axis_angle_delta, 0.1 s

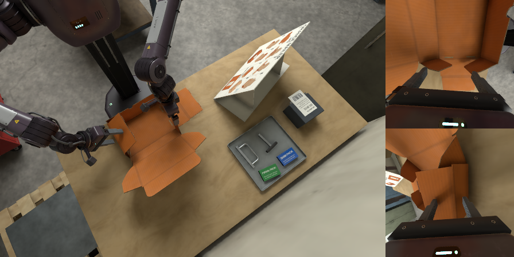R 531 -160 975, -1 60 -80, 0 -80 -60, 63. L 567 90 998, 0 1 -100, -100 9 0, 110. Base. Camera 905 -22 1786, -26 18 -95, 55 84 1

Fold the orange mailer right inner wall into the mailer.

right position: 0.0 -0.1 -0.2; rotation: -0.97 0.08 -0.21 0.5; gripper: 6.3
left position: 0.0 0.0 0.0; rotation: -0.75 -0.66 -0.13 0.4
base: 0.0 0.0 0.0
